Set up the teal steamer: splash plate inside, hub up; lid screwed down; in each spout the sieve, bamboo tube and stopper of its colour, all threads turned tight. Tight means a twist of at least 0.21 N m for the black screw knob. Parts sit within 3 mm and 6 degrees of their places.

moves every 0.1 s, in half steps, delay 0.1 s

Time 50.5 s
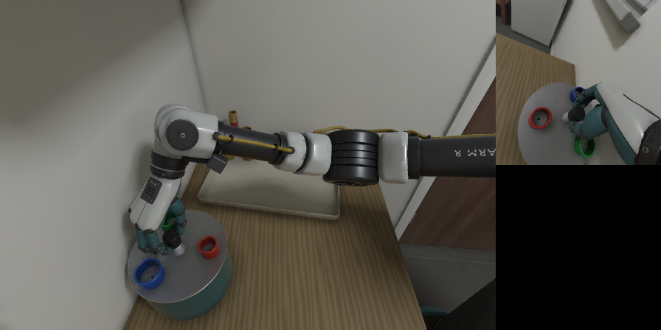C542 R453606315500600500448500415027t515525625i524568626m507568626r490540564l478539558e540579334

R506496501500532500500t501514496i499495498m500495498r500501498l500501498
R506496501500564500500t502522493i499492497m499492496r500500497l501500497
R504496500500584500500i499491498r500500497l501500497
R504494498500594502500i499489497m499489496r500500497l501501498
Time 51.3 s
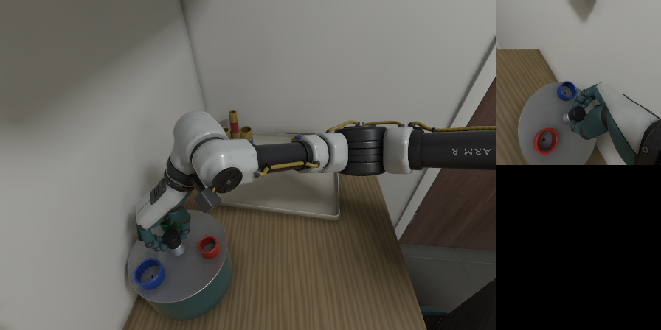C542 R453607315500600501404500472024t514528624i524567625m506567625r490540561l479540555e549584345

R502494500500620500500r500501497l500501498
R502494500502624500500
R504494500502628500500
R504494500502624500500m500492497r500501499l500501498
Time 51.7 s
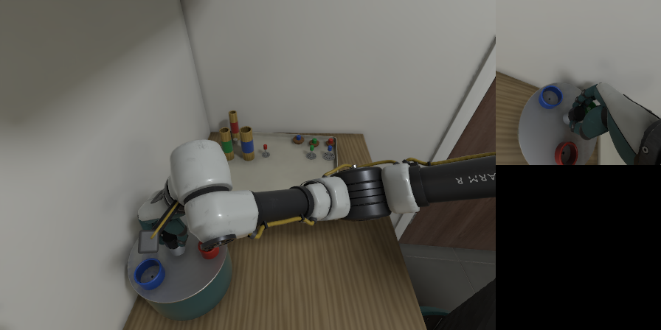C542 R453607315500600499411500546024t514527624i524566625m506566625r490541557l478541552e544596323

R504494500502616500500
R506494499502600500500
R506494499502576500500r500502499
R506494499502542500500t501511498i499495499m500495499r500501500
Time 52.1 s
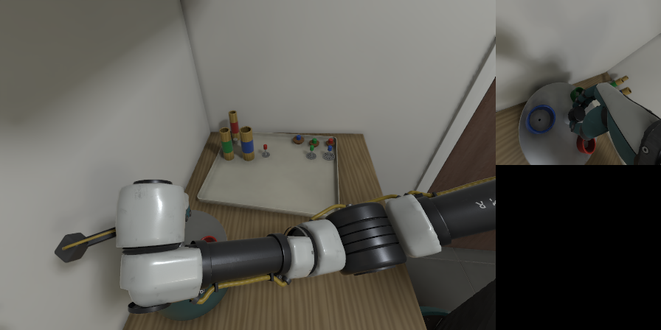C542 R453607315500600500466500594024t514527624i524566625m506566625r490542556l478542551e536589299

R506494499500500500500t500501500i500499500m500499500r500499500
R506494501500460500500t500498500i500502500m500502500
R504494502500426500500t500497500i500503500m500503500
R504496502500404500500m500502499
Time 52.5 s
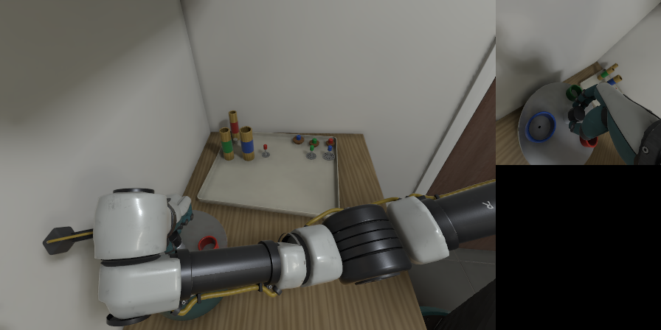C542 R453606315500600500475500597027t515525625i524568626m506568626r490541556l478542550e535587297

R502496500500386500500
R502496500500378500500t500499500m500501500r500500503l500500502
R502494500500374500500i500501500r500499503l500499503
R504496498500376500500r499501505l501498506
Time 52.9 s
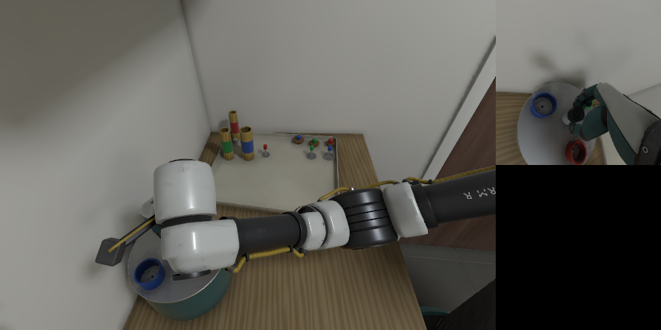C542 R453606315500600501419500559031t514523624i524570626m506570625r490541557l478542551e543596318

R504496496498382500500r500499505l501499503
R504494496498386498500m501500500r500499504l501498503
R504492498498394498500r500499503l501499503
R502494500498400500500r500500502
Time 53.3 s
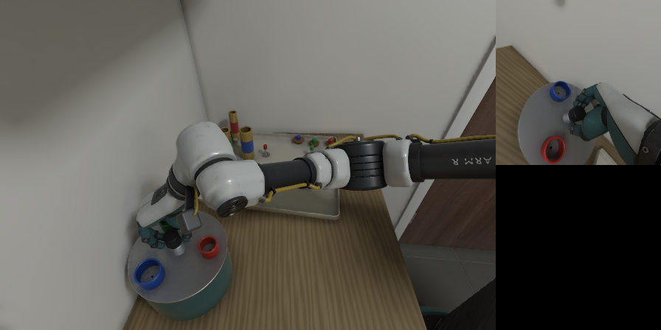C542 R453607315500600502401501485032t514523624i524571626m506570625r490540563l479540556e549587342

R500494502496406500500r500500502l500500502
R500496502496408500500
R502496500498414500500
R504496498500428502500
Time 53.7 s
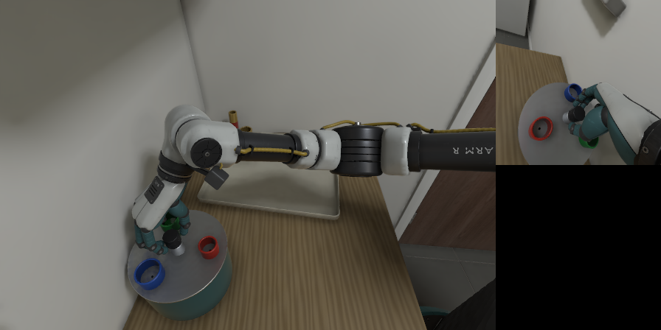C542 R453606315501600501428501430032t514523624i524571626m507570625r490540566l479539559e545581341

R506494495500450502500
hold
R506496501500492500500
R506496501
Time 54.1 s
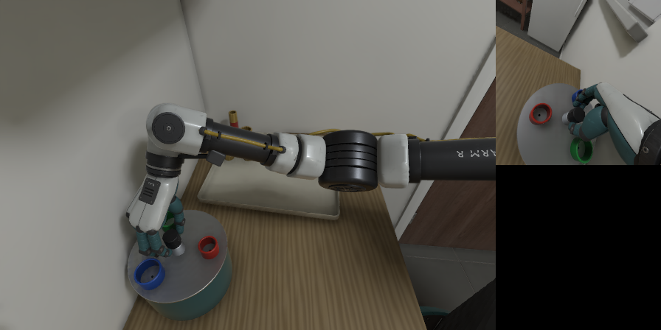C542 R453606315500600500458500409033t514523624i524571626m507570625r490540566l479539559e538577330

hold
hold
hold
Rt501505500i499494500m500495500
R504496500500506500500
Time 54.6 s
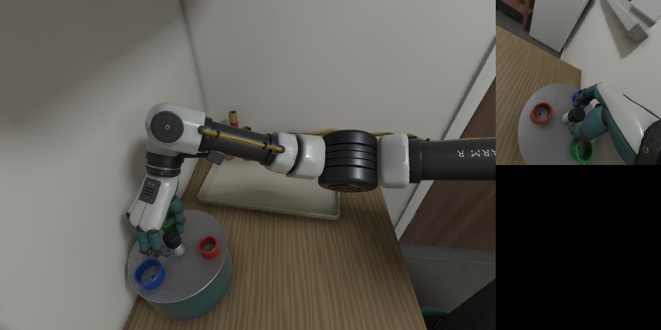C542 R453606315500600500458500409032t514523624i524571626m507570625r490540566l479539559e538577330

R504496500500520500500t500505500i500494500m500495500
R504496502500536500500t500502500i500499500m500499500
R504496502502560500500t501509498i499496499m499496499r500500499
R504496502500580500500t502517496i499493498m499492497r500500497l500501498
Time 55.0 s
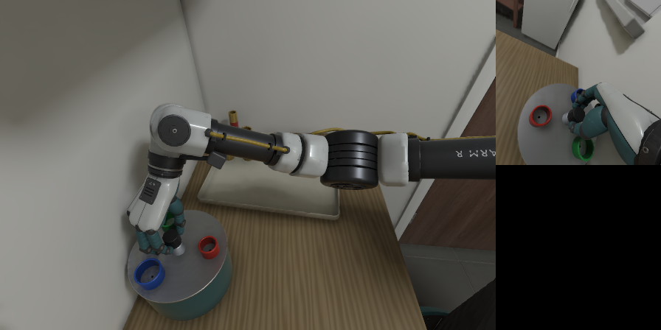C542 R453606315500600500448500415027t514525625i524566626m507567626r490540566l479539559e540579334

R504496500500592502500t502521494i498489497m499489496l501500497
R504496500500594502500m500490496r500500497l501501497
R504496498500600502500t502520494i498487496m500488496r500500497l501501498
R504496500498610500500r500500497l500500498
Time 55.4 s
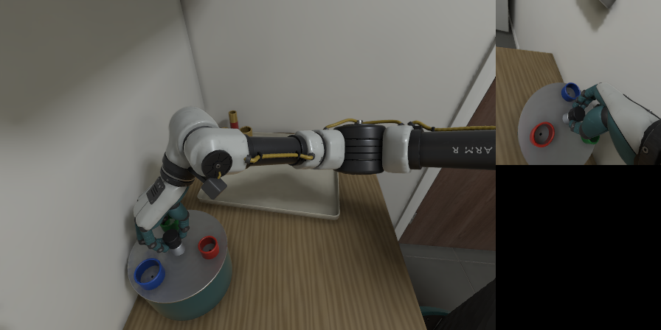C542 R453606315500600501412501453024t515528624i524566626m506567626r490540563l479539556e548582345

R504496500498616500500r500500497l500500498
R502496500500622500500
R504496500502626500500r500501497l500501498
R504496500502628500500
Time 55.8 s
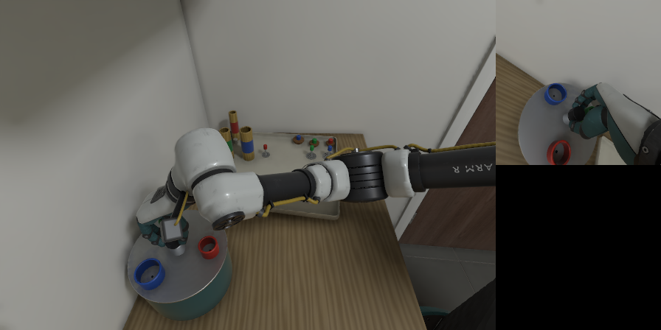C542 R453606315500600499403500524023t515527625i524565626m506566626r490540559l479540554e546593332

R506496499502624500500
R506494499502616500500m500490496r500501499l500501498
R506494499502604500500
R506494499502582500500
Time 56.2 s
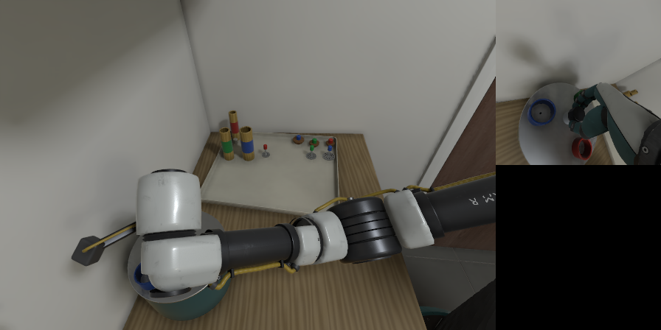C542 R453606315500600499449500586023t515527625i524565626m506566626r490541557l478541552e538593304

R506494499502550500500t501514496i499492498m499493497
R506494499500508500500t500503499i500498499m500498499l500500501
R506494499500470500500t500498500i500501500m500501500
R504496502500432498500t500496500i499503500m500503500
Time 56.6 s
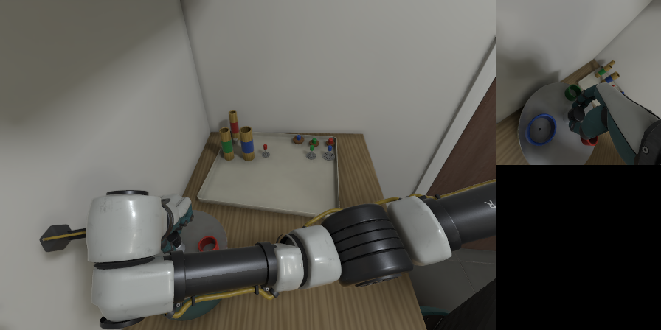C542 R453606315500600500484499599025t515527624i525566626m506567626r490541557l478542551e534584295

R504496502500408498500t499495500i499504500m500504500
R502496502500388500500
R502496502500378500500r500499501
R502496500500374500500t499500500r500498503l500500502
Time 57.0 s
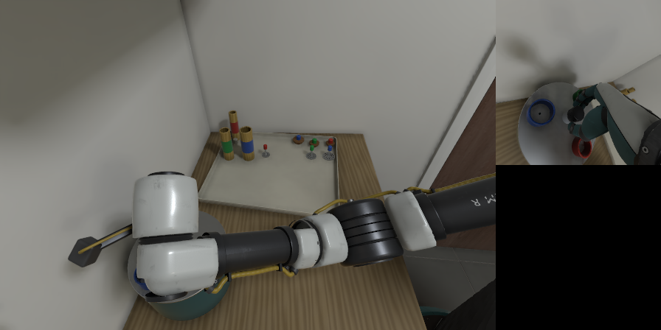C542 R453606315500600500437500577034t515522625i524571626m506571626r490541557l478542552e540595309

R502494500500374500500t500501500r500499506l501498505
R504494498498378500500r500500504l500499503
R504494498498380500500t500501500r500500503
R504494498496388500500r500500502l500500502
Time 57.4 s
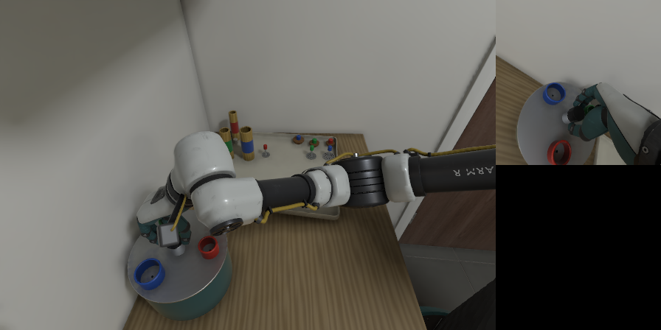C542 R453606315500600502400500508034t515522625i524571626m506571626r491540562l478540555e548591336

R502494500496398500500
R500494500496406500500r500500502
R500494502498408500500r500500502l501499503
R502494500498412500500t500505500i500493500m500494500
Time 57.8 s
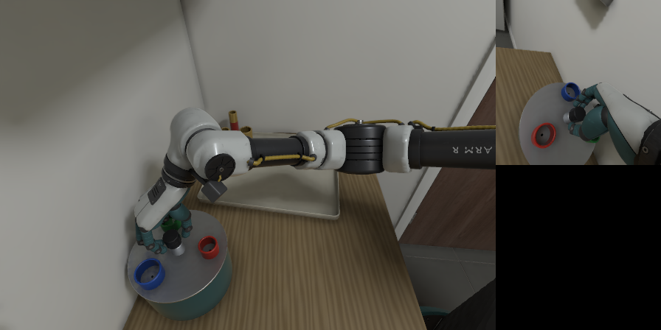C542 R453606315500600501417501444034t515523625i524571626m506571626r491540564l478540557e547582344

R504494498500426500500
R504496498500454500500t500505500i500493500m500493500
R506496499500496500500t500504499i500497499m500498499
R506496501500534500500t501513497i499495498m500496498r499501499l500500498
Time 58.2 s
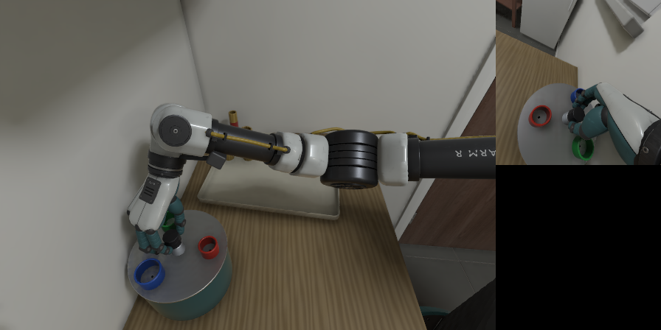C542 R453606315500600500452500412027t515524625i524566626m506566626r491540566l479539560e539578332

R506496503502566502500t502520494i499492497m499493496r500500497
R504496502502584502500t503521494i498490497m499490496r500500497l501500497
R504496500500594502500t502518495r500500497
R504494498498598502500t502519495i498489497m500489496r500500497l501500497
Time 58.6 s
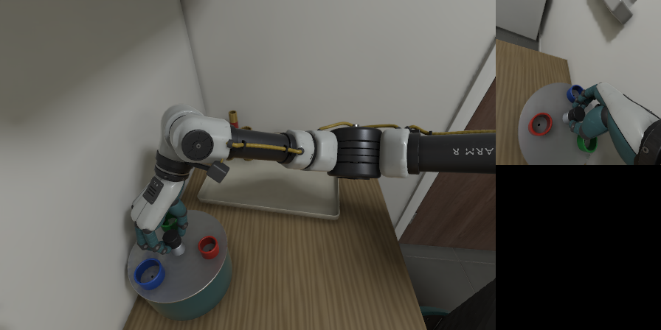C542 R453606315500600501426501432024t515527624i524566626m506567626r490540563l479539558e545581342

R504496498498604502500r500500497
R504496500500612500500r500500497l500500498
R502496500500616500500r500501497l500500498
R502496500500622500500
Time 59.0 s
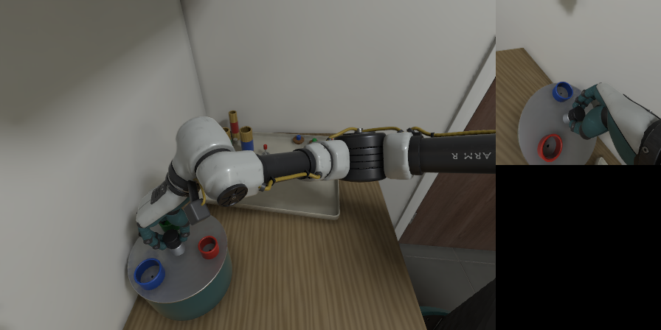C542 R453606315500600500400500491024t515528624i524566626m506567626r491540560l479539554e549588342

R504496502500626500500t502519494l500501498
R504496502502628500500r499501498
R504494500502620500500
R506494499504612500500
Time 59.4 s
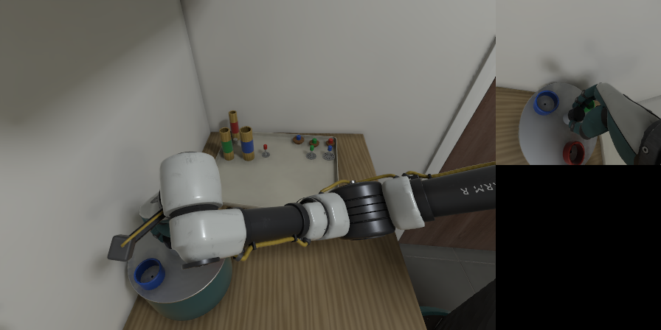C542 R453606315500600499425501566024t515527624i524566626m506566625r490541557l479540552e542596315

R506494499502596500500r500502499l500501499
R506494499502574500500
Rt501510497i499494498m500495498r500501500
R506494501502498500500t500499500i500499500m500499500r500499500l500499501
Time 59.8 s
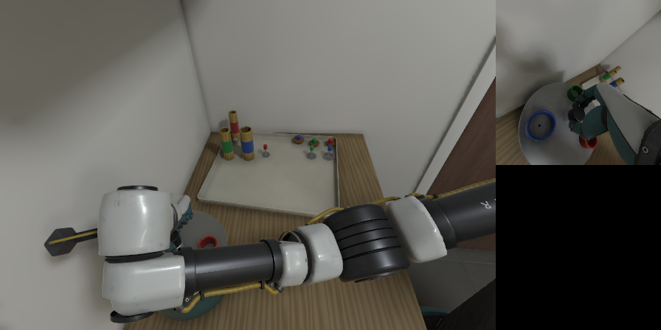C542 R453606315500600500479500598024t515527624i524566626m506567626r490543556l478541551e535586296

R506494501500456500500t500498500i500502500m500502500
R504494502500422500500t499496500i500503500m500504500r500499500
R502496502500398500500i500503500
R502496502500384500500
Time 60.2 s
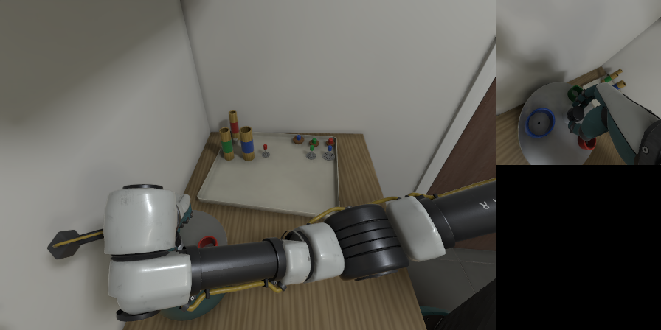C542 R453606315500600500463500593030t516524624i524569626m507569626r490542556l478540552e537590300

R502496502500376500500t500499500r500499502l501500502
R502496500500374500500r500501504l501500503
R504494498500374500500i499500499r500499505
R504494496498378500500m500499499l500499505
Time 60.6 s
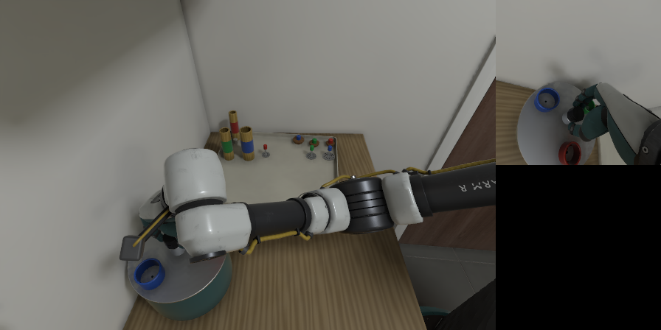C542 R453607315500600501409500541034t515522624i524571626m507572626r490541558l478540554e545596325

R504494498498382500500r500500502
R502494498498392500500r500500502l500499504
R502494500498402500500r500499503
R502492500496406500500r500499503
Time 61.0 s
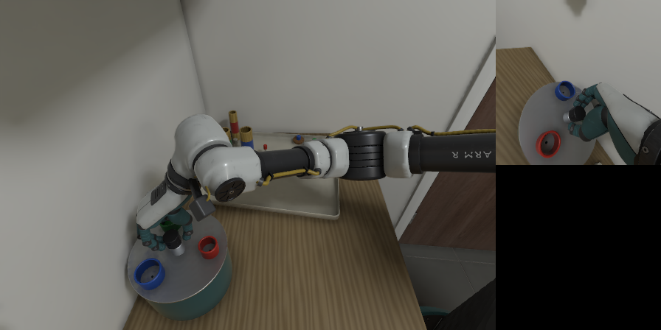C542 R453607315501600502406501466033t515522624i523571625m507571625r490541562l478539559e549584345

R502494502498406500500
R502494500498416500500
R504496498500432500500
R506496497500456500500
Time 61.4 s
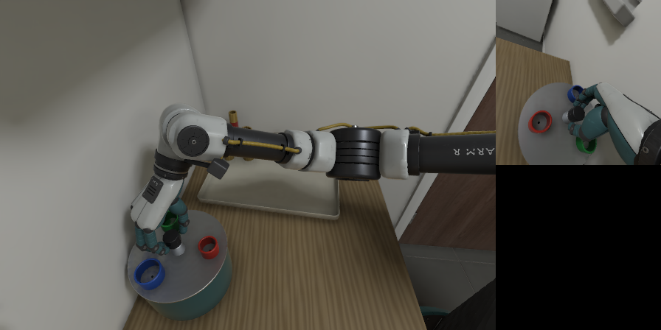C542 R453606315500600500440501420033t515522624i523571625m507571625r490540565l478539560e542580337

Rr500500501
hold
R504496500500500502500
hold
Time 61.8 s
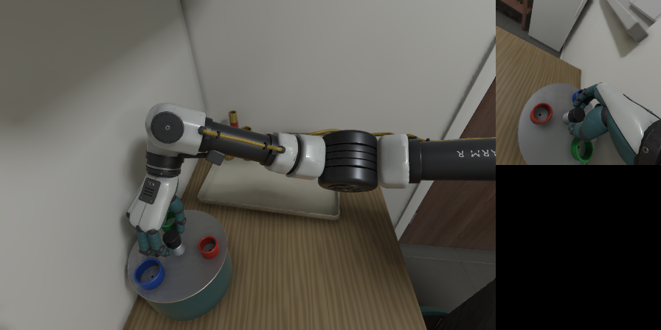C542 R453606315500600500457500410033t515522624i523571625m507571625r490540566l478539560e538577330

hold
R504494500t500505500i500496500m500496500
R506494499500504500500
R506494499500518500500t500505500i500496500m500496500
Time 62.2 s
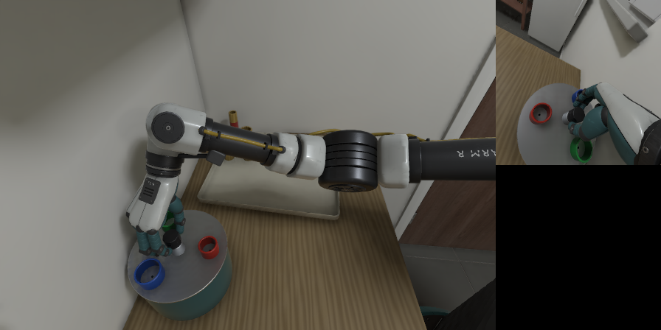C542 R453606315500600500457500410029t515524624i523569625m507568625r490540566l478539560e538577330

R504496502500538500500t500499500i500496500m500501500
R504496502500562500500
R504496502500580500500t501506499i500499500m500497499
R506496499500588500500t501514497i499496499m499493498r500501498l501501498
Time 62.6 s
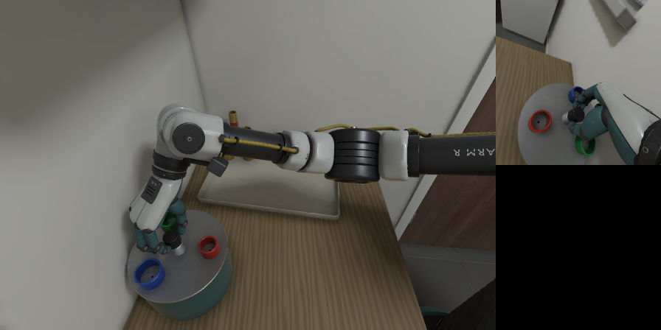C542 R453606315500600500434501425028t515524625i524566625m507569625r490540566l478539560e542580337

R504496500500594502500t502520494i499492497m499490497r500500497
R504496498500602502500t501519494i498490497m499490497r500500497l501501497
R502496500500608502500m500489497r500500497
R502496500498616500500t501518495r500500497l500500498
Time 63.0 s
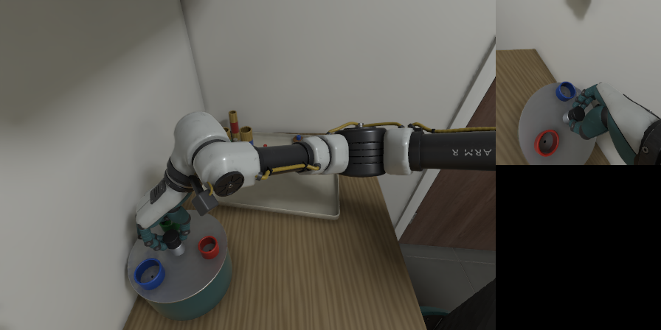C542 R453606315500600501403500478023t515528624i524566625m506567625r490540563l479540557e549584345

R502496502500620500500r500500497l500500498
R502496502500624500500r500500497l500500498
R504496502502626500500
R504496502502624500500t500519494m500491496r500501497l500501498
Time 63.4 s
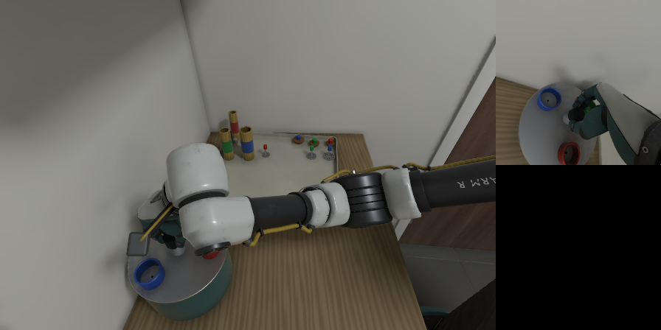C542 R453606315500600499415501553024t516528624i524566625m506566625r491540560l479540554e544596324

R504496500504614500500
R506494499504602500500
R506494501502578500500r499501499l500501498
R506494501502550500500t500512497i499494498m500494498l500500499
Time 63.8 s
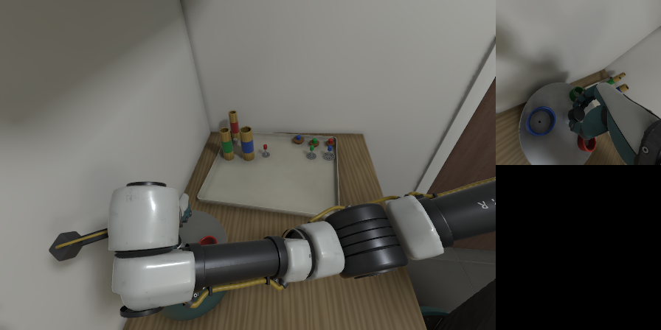C542 R453606315500600500471500596024t516528624i524566625m506567625r491541557l479541552e536589299

R506494501500508500500t500502500i500498500m500498500r500500501l500500501
R506494501500470500500t500498500i500501500m500501500r501499501
R504496504500432500500t500496500i500503500m500503500
R504496504500406502500t499497500
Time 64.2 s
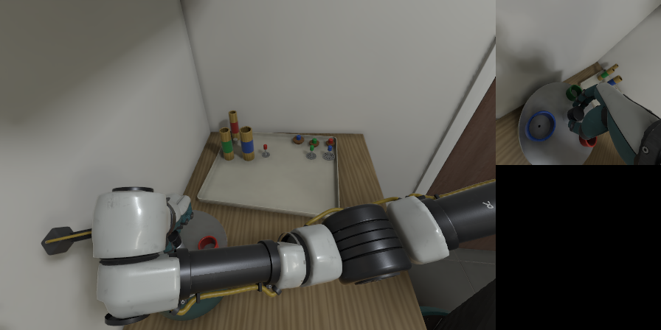C542 R453606315500600500473500596027t517526624i524569626m506569625r491541558l478541553e535586296

R502496504500388502500
R502496502500378500500t499499500r500500501l500499501
R502496500500374500500t499499500r499500504
R502494498500372500500r499499504l500500503
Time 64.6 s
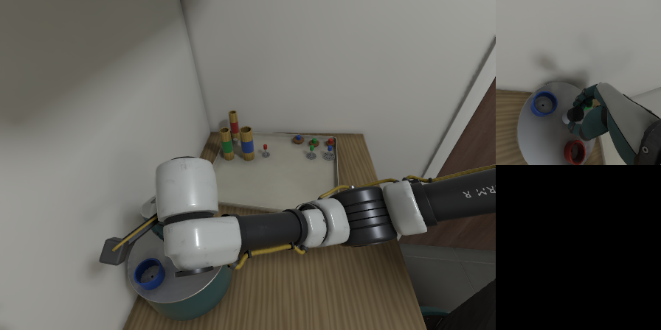C542 R453606315501600501417500556032t516524624i524570625m506571625r491540559l478541553e542596315

R504492498498376500500r500498503l500500503
R504492496498378500500r500500502l500500503
R504492498496388500500r500500502
R502494498496396500500l500500502
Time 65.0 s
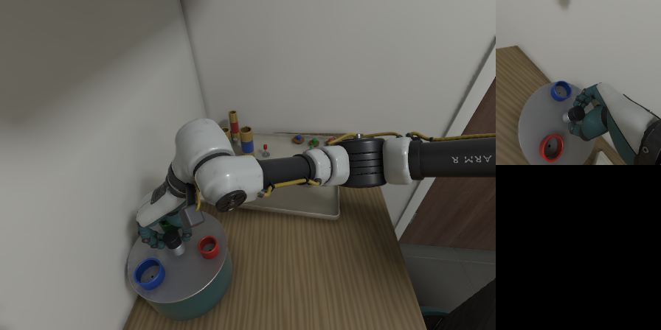C542 R453606315501600501402501480032t515523624i524571625m506571625r490539563l478540557e548588341

R502492500498404502500r500500502
R500494500498406502500r500501502l501499502
R502494500498414502500t500505500i500495500m500495500r500501502
R504494498498428500500
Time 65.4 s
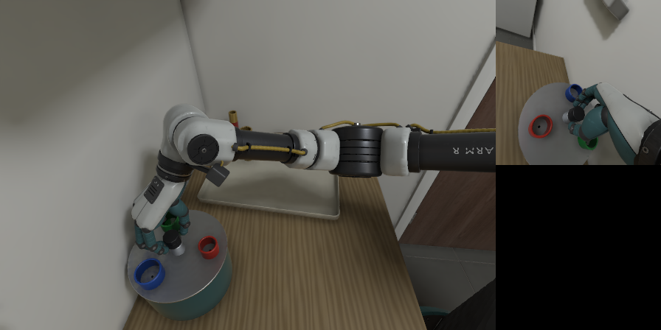C542 R453606315500600501432501426032t515523624i524570625m506571625r490540565l478540559e545581341

R506494497500456500500t500505500i500495500m500495500
R506496499500494500500t500503499i499498499m500499499
R504496502502532502500t501511497i499496499m500496498r500500498l500500498
R504496502502564502500t502519495i499493498m500493497r500500497
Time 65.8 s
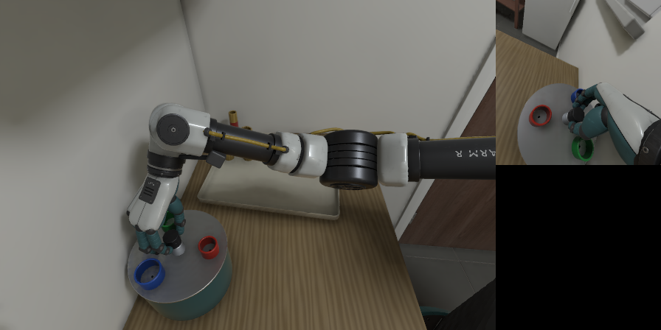C542 R453606315500600500449500414027t515525625i524567625m506567625r490540566l479539560e539578332

R504494500500584500500t502521494i499491498m500490497r500500497l501500497
R504494498498594500500i498490497m499490496r500500497
R504496498498598502500i498489497m499489496r500500497l501500498
R504496498500604502500r500500497l500500498
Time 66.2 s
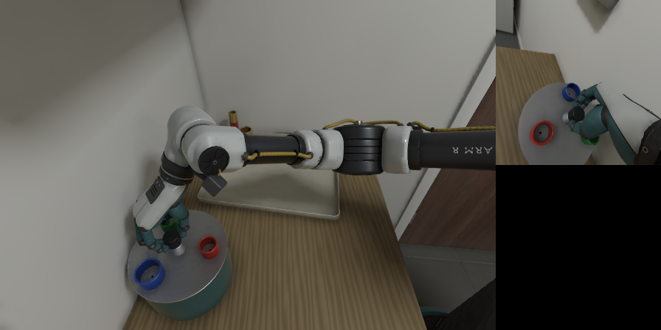C542 R453606315501600500413501451024t515527624i524567625m506567625r490540562l479539556e547582344

R504494500500610502500r500500497l500500498
R502494500500618500500
R502494502500622500500r500501497l500501498
R504496502500624500500
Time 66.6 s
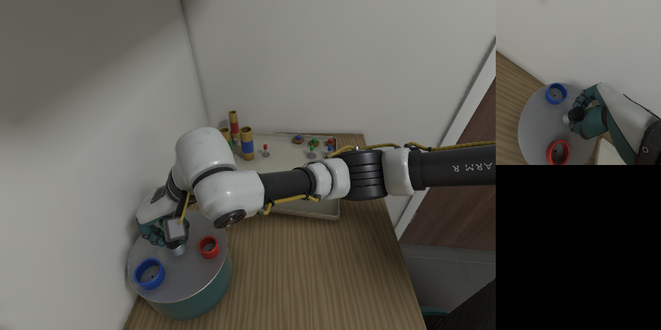C542 R453606315500600500402500521024t515527624i524566625m506567625r491540559l479540554e548591336

R504496500500626500500
R504494500502622500500t501518495i499491498m500491497r499501499l500501498
R506494499502614498500t500514496i499494498m500494498
R506494499504596500500t500516495i499493498m500492497r499501499
